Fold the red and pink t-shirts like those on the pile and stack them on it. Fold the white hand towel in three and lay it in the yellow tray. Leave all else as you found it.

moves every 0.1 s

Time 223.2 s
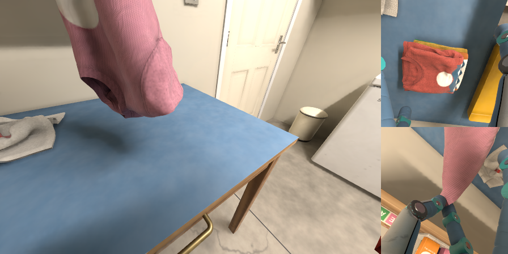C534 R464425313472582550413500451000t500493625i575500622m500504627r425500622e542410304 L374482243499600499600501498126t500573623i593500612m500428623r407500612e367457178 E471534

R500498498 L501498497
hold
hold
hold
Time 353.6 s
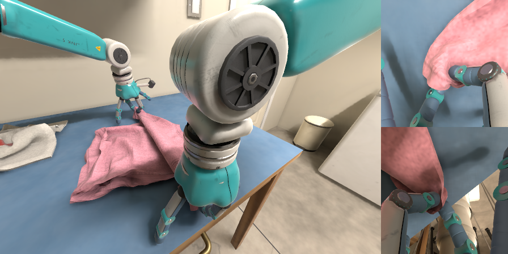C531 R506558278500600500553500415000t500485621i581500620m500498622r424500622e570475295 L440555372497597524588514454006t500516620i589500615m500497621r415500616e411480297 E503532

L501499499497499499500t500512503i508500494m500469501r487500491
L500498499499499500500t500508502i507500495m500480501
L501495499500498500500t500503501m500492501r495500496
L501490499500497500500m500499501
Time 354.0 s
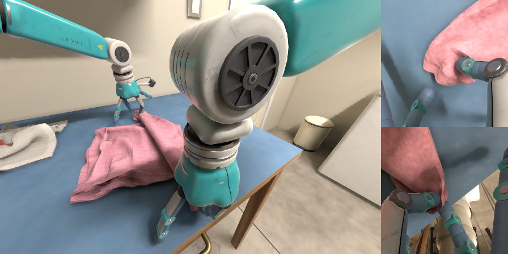C531 R506558278500600500553500415000t500485621i581500620m500498622r424500622e570475295 L440554372497597522589513456040t500526623i596500609m500473623r404500609e412480298 E503532

L502484499500496499500t500499500
L503479498500496499500t500499500
L504474498500497499500
L504473498500497499500
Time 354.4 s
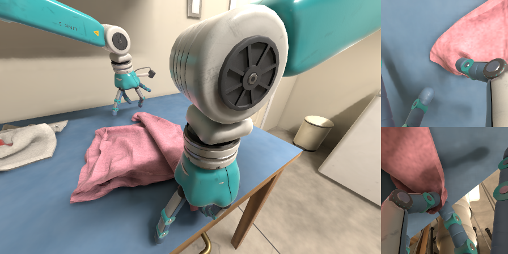C531 R506558278500600500553500415000t500485621i582500620m500498622r424500622e570475295 L442545371497597522591511461038t500526623i595500610m500474623r404500608e411475298 E503532

L503482499i502500498
L501493499500499500500
L500498499
hold
R500499499
hold
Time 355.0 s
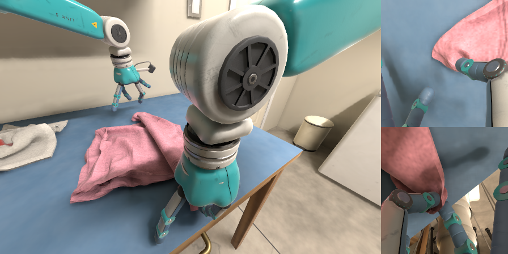C531 R506558278500600500553500415000t500485621i582500620m500498622r424500622e570475295 L442543371497597522592511462038t500526623i595500610m500474623r404500608e411473298 E503532

hold
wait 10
L504496498500497500500t500498500i501500499m500502500
L507494497499494499500t500496499m500506498r501500501
L510493496498493499500t500499500m500501500r500500501
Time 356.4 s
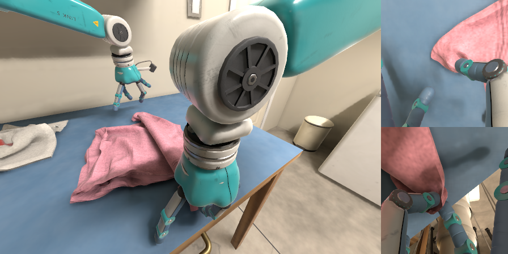C531 R506558278500600500553500415000t500485621i582500619m500498622r424500622e570475295 L444542371497598522593510466035t500524623i594500610m500476623r404500608e411472298 E503532

L511493495498492498500i503500498m500501500
L513493495498490498500
L514493494497489498500i502500498
L517493493497487498500r499500499
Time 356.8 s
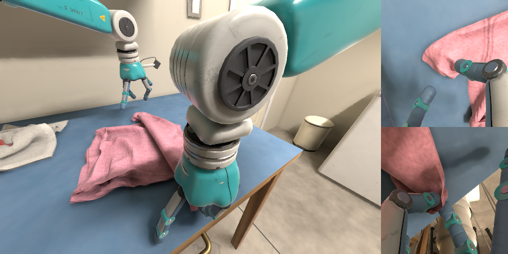C531 R506558278500600500553500415000t500485621i582500619m500498622r424500622e570475295 L449539369497598517598507479034t500524623i596500609m500477623r405500610e415471299 E503532

L519493492497485498500
L521494491496484497500r498500498
L522496490496483497500
L524497489496482497500
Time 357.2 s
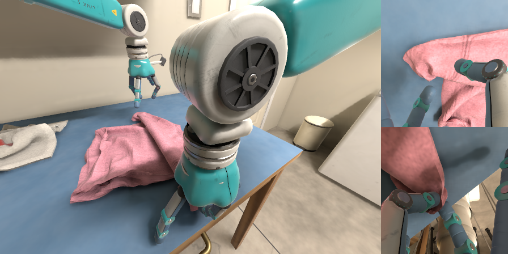C531 R506558278500600500553500415000t500485621i582500619m500498622r424500622e570475295 L458538366498599511600502502034t500524623i596500608m500477623r405500610e421471300 E503532

L525498489496482498500
L524501489497482498500
L523504488497482499500
L522506489497483499500
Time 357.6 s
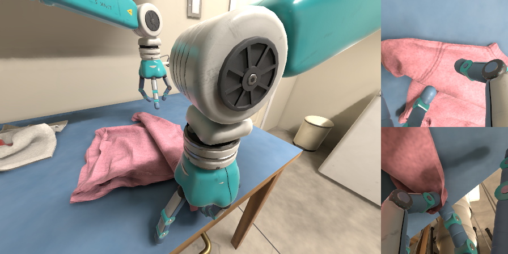C531 R506558278500600500553500415000t500485621i583500619m500498622r424500622e570475295 L468539361498600506596500529034t500524623i596500608m500477623r405500610e428472301 E503532

L521507489498484499500
L518508490498486499500
L516508491498488499500
L514508492498489499500
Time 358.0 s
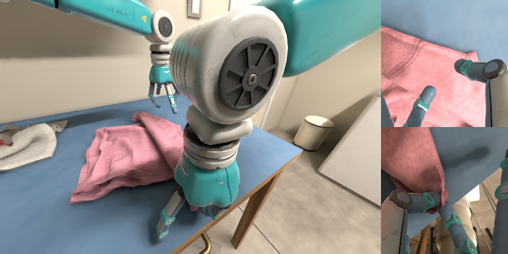C531 R506558278500600500553500415000t500485621i583500619m500498622r424500622e570475295 L477543357499600502587500549034t500524623i596500608m500477623r405500610e434474300 E503532

L512507493499490500500
L510506493499492500500
L509504494499494500500
L506502496
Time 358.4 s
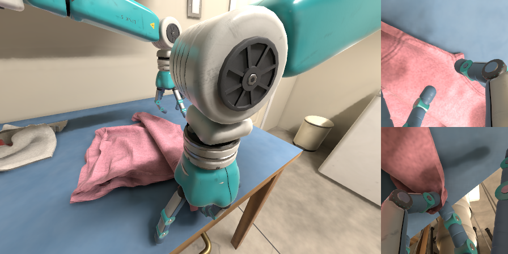C531 R506558278500600500553500415000t500485621i583500619m500498622r424500622e570475295 L481546355499600500581501559034t500524623i596500608m500477623r405500610e438476300 E503532

L502500498500499500500
hold
hold
L499502500t500497500m500503500
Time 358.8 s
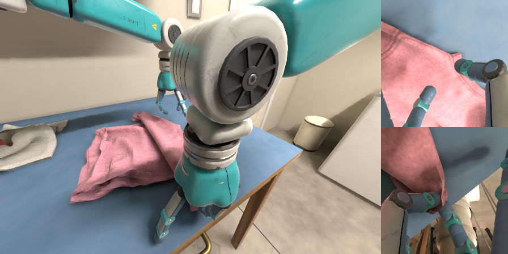C531 R506558278500600500553500415000t500485621i583500619m500498622r424500622e570475295 L482546355499600500580501560034t500524623i596500608m500477623r405500610e438476300 E503532

L499507500500500499500t500493498i499500501m500509497r499500499
L499513500t500497500i500500501m500502500
L499517501t500493497i498500502m500510496
L500518501t500501501i500500499m500498502r497500497
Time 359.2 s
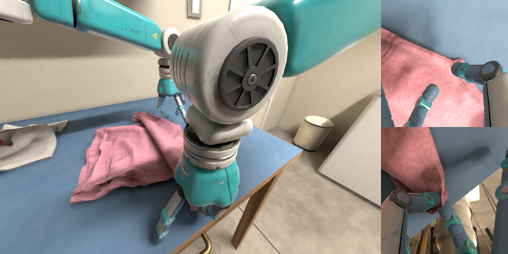C531 R506558278500600500553500415000t500485621i583500619m500498622r424500622e570475295 L481552355500600500580500560024t500519622i596500609m500482622r406500611e439480300 E503532

L499517500t500502501m500497501
L499514500501500499500m500495502
L499510500i503500497
Li503500497r498500498
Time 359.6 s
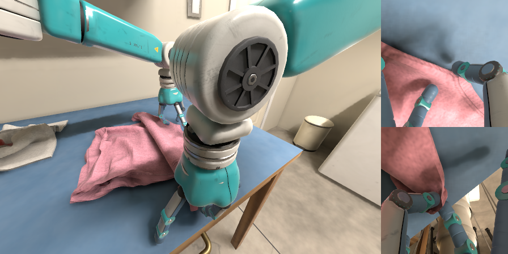C531 R506558278500600500553500415000t500485621i583500619m500498622r424500622e570475295 L481559356501600500580499560027t500521623i593500611m500480623r406500610e441484299 E503532

Lr497500497
L500498500
Lr498500498
hold
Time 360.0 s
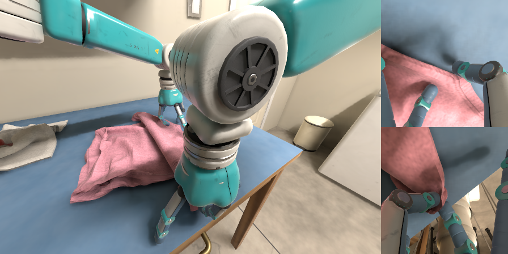C531 R506558278500600500553500415000t500485621i583500619m500498622r424500622e570475295 L481559356501600500580499560028t500521623i593500611m500480623r406500611e441485299 E503532

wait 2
L500499499
L500500499r498500498
L500501499
L500501499
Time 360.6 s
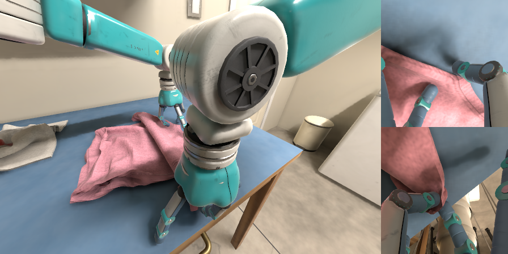C531 R506558278500600500553500415000t500485621i583500619m500498622r424500622e570475295 L481560356501600500580499560028t500521623i593500611m500480623r407500612e441485298 E503532

L500501499r498500498
L500502499
L500502499
L500502499r498500498
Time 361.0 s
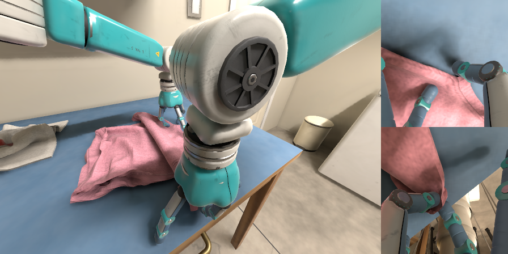C531 R506558278500600500553500415000t500485621i583500619m500498622r424500622e570475295 L481560356501600501580499560028t500521623i593500611m500480623r408500612e442486298 E503532

hold
Lr498500498
Lm500499501r498500498
hold
Lm500499502r497500497
hold
Lm500498502
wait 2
Lt500496500i503500497m500503501r493500494
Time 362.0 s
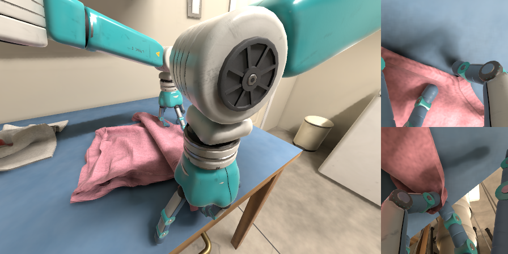C531 R506558278500600500553500415000t500485621i583500619m500498622r424500622e570475295 L481560356500600500580500560027t500521623i593500611m500480623r410500614e442486298 E503532

Lt500495500m500504501
Lt500495500m500504500r494500495
Lt500495500m500499500
L501501500t500495500
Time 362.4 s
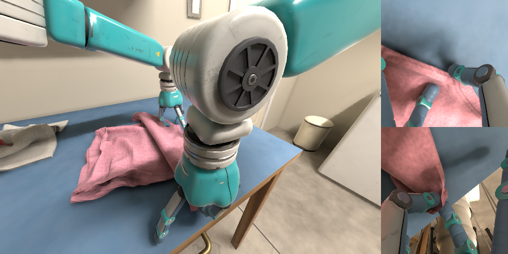C531 R506558278500600500553500415000t500485621i583500619m500498622r424500622e570475295 L481560356500600500580500560020t500514623i593500612m500481623r404500609e442486298 E503532

Lt500495500
Lt500495500
Lt500495500
Lt500495500
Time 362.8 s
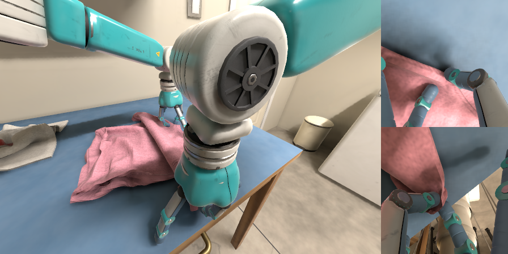C531 R506558278500600500553500415000t500485621i583500619m500498622r424500622e570475295 L481560356500600500580499560015t500508623i593500612m500480623r404500609e442486298 E503532

Lt500495500
L500501499t500495500
Lt500494500
Lt500494500
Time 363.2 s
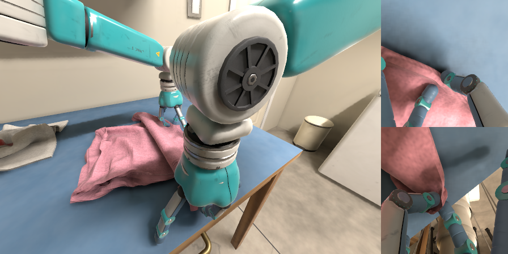C531 R506558278500600500553500415000t500485621i583500619m500498622r424500622e570475295 L481560356500600500580499560010t500503624i593500612m500480623r404500609e442486298 E503532

L500502499t500494496i503500497m500508497
Lt500484488i501500499m500524488r503500502
Lt500477480i498500501m500535477r505500504
Lt500478481i496500503m500533476r505500504
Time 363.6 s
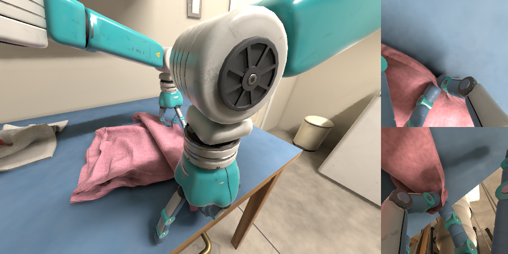C531 R506558278500600500553500415000t500485621i583500619m500498622r424500622e570475295 L481561356501600500580499560000t500498621i590500614m500484621r407500611e442486298 E503532

Li496500503r505500504
Lt500479481i497500502r505500504
L500501499r505500504
Lr506500504
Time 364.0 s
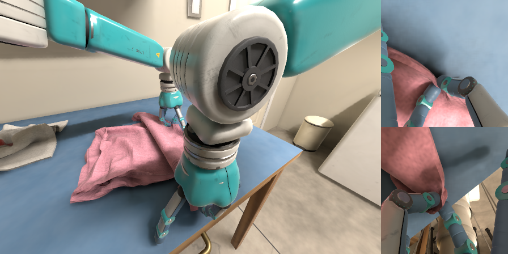C531 R506558278500600500553500415000t500485621i583500619m500498622r424500622e570475295 L481561356501600500580499560000t500497621i584500618m500484621r412500615e442486298 E503532

Li501500499r506500504
L500502499
Lr504500502
hold
Lr502500501
Lr503500502
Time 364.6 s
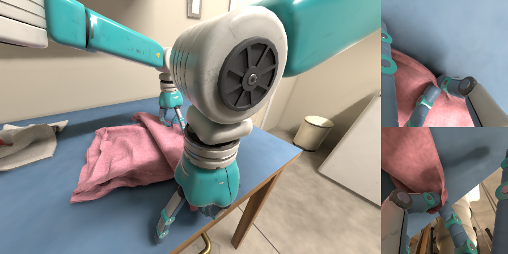C531 R506558278500600500553500415000t500485621i583500619m500498622r424500622e570475295 L481561356500600500580499560000t500497621i581500620m500484621r419500620e442486298 E503532

Lr504500502
Lr502500501
hold
Lr501500500
L500500500
R500498500 L501496500501500499500
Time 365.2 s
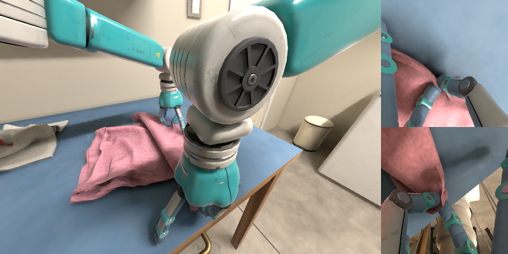C531 R506558278500600500553500415000t500485621i583500619m500498622r424500622e570475295 L481561356501600500580499560000t500498621i581500620m500485621r423500621e443486298 E503532

R501496501 L502491500502499497500r502500501
R502495501 L503488501503498496500
R502496501 L505488502503499496500
R504496502 L506491503504499496500
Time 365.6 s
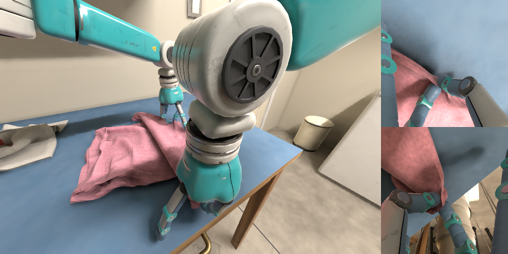C531 R507557278500600500553500415000t500485621i583500619m500498622r424500622e571474295 L483557357506600505579493561000t500498621i581500620m500485621r425500622e438483299 E503532

R506496503 L508493504505499495500
R508496504 L510493505505499494500
R511497506 L513494506505499494500
R513497507 L514495507505499494500
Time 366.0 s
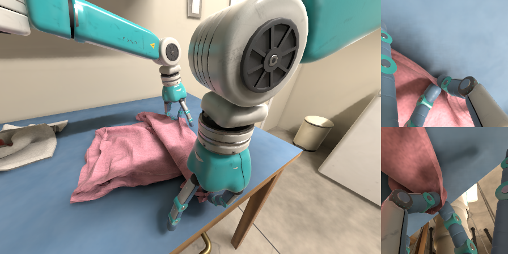C531 R511556281500600500553500415000t500485621i583500619m500498622r424500622e575473295 L488555360514598512577482562000t500498621i581500620m500485621r425500622e436483299 E503532

R514497507e512492499 L516495508505499495500
R514497508e514491499 L516496508505499495500
R514497508e513496498 L516496508505499494500
R514497507 L515497508505499494500
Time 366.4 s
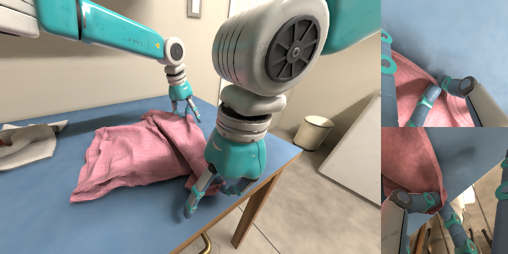C531 R517555285500600500553500415000t500485621i583500619m500498622r424500622e580470294 L495554364521596520574471561000t500498621i581500620m500485621r425500622e439484299 E503532

R513498507 L514497508506499494500
R512499506 L513499506505499495500
R511499506 L512499506505499495500
R511499506 L512499506505499495500
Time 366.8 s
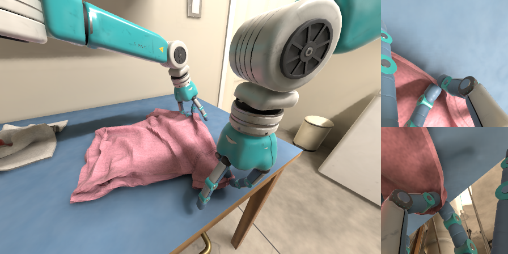C531 R522555288500600500553500415000t500485621i583500619m500498622r424500622e586469293 L500554367528592527570461559000t500498621i581500620m500485621r425500622e442485298 E503532

R511500506 L512499505505499495500
R510500506 L511499505505499495500
R510500506 L511500506505499495500
R510501506 L511501506505499495500
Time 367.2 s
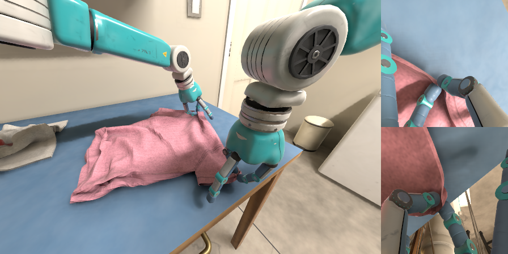C531 R526555291500600500553500415000t500485621i583500619m500498622r424500622e590469292 L506554370534588534567452557000t500498621i581500620m500485621r425500622e444487298 E503532

R510501506 L511501505505499495500
R509502505 L510501505506499495500
R509502505 L509501504505499495500
R506501503 L506500502503499497500
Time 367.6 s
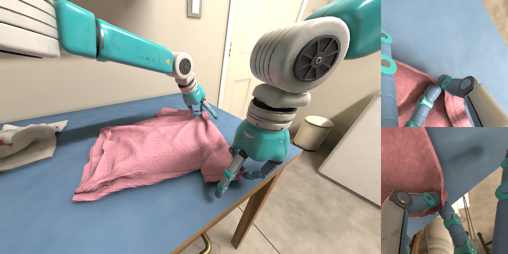C531 R530557293500600500553500415000t500485621i583500619m500498622r424500622e594469291 L510555373540582541562443554000t500498621i581500620m500485621r425500622e446490297 E503532

hold
hold
hold
hold
hold
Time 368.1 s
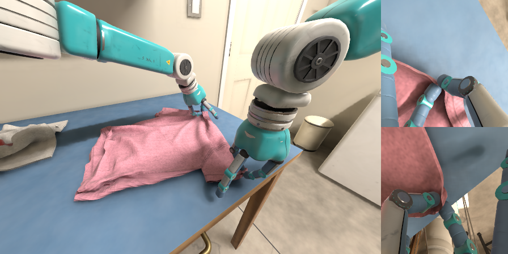C531 R530557293500600500553500415000t500485621i583500619m500498622r424500622e594469291 L510555373540582541562443554000t500498621i581500620m500485621r425500622e446490297 E503532

L500500499499500500500t500482484i505500497m500529480r498500499
L500501499499501501500t500498495i506500496m500515492r490500494
L500501499499501502500t500519502i511500493m500497501r488500494
L500499499498500502500t500522502i513500490m500489503r482500488
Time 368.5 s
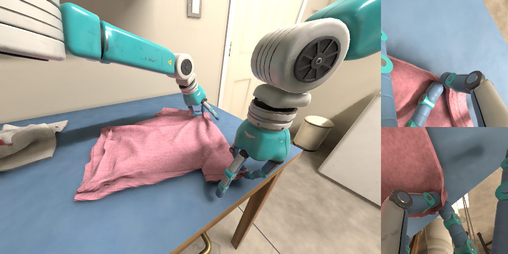C531 R530557293500600500553500415000t500485621i583500619m500498622r424500622e594469291 L510556373538583539563445555006t500507621i586500617m500488620r415500617e448490296 E503532

L500495498498501503500t500525502i512500490m500485504
L499491498497503505500t500514501i508500493m500489503r492500493
L498485496497504506500t500505501i503500497m500495501r494500495
L498481495497503506500m500499500r494500495
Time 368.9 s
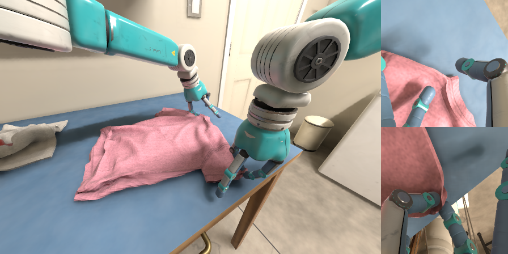C531 R530557293500600500553500415000t500485621i583500619m500498622r424500622e594469291 L509552372534588534569452554037t500525623i592500612m500475623r406500611e451488296 E503532

L495480495497503506500t500499500i502500498r497500497
L496481494497504506500i502500498r498500498
L495484492498508506500i502500498
L495486491498513507500
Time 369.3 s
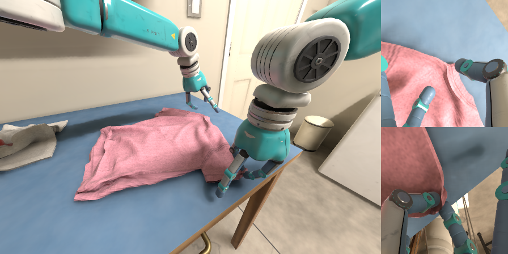C531 R530557293500600500553500415000t500485621i583500619m500498622r424500622e594469291 L507545369529592528578461549036t500525623i590500614m500475623r404500608e450482297 E503532

L492487489497515507500
L493487487497515507500i504500497
L491487485498514507500
L489488483498514508500
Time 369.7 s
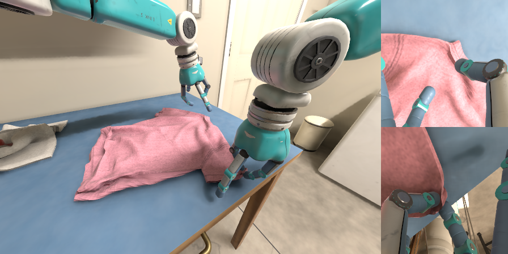C531 R530557293500600500553500415000t500485621i583500619m500498622r424500622e594469291 L504540363523595519590472532036t500525623i592500612m500475623r404500608e447478299 E503532

L487488482498515508500i503500497
L487489480497515507500i503500497
L486489477497515507500i503500497
L485490476498514508500
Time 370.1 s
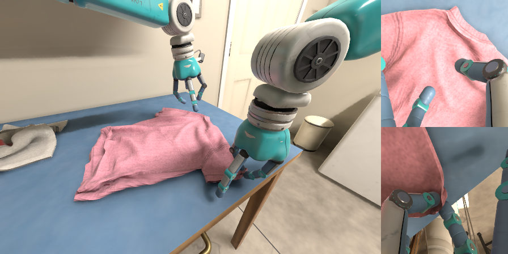C531 R530557293500600500553500415000t500485621i583500619m500498622r424500622e594469291 L498536354516598510598483512036t500525623i593500612m500475623r404500608e439473300 E503532

L484490475498514508500i503500497
L484491473497515507500i503500497
L482492471497515507500
L483493472498513507500
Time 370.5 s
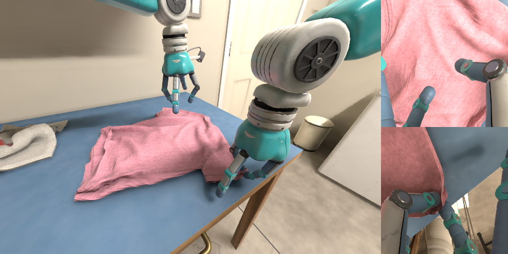C531 R530557293500600500553500415000t500485621i583500619m500498622r424500622e594469291 L491534344508600505599493493036t500525623i592500612m500475623r404500608e430468301 E503532

L489494482499508505500
L496497493499503502500
hold
hold
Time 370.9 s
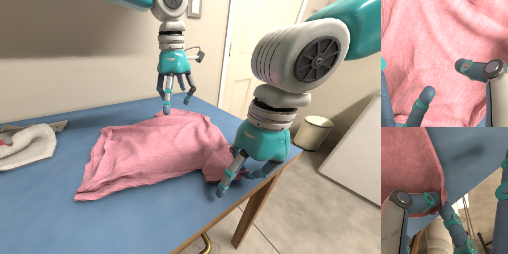C531 R530557293500600500553500415000t500485621i583500619m500498622r424500622e594469291 L488533340504600503599497486036t500525623i592500612m500475623r404500608e427466300 E503532

hold
hold
L501498499
hold
L501498499
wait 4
R501498499 B500500502
